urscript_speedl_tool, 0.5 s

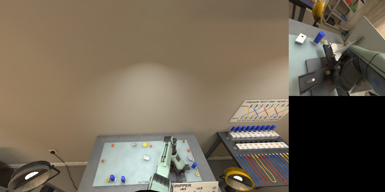R 260 984 334, -11 99 -9, 66 0 -75, 11, tips 22 36 129, 23 77 132, 8 54 89, -13 49 80. Base. Camera 1068, 0 60 80, 100 0 0

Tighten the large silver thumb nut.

speedl(in_tool([0.000, 0.000, 0.000, 0.00, 0.00, 0.00]), a=5)
rq_move(218)
set_thumb([-0.019, -0.014, 0.004])
set_index([0.015, 0.014, 0.004])
set_middle([0.000, 0.000, 0.000])
set_ring([0.000, 0.000, 0.000])
set_base([0.000, 0.000, 0.000])
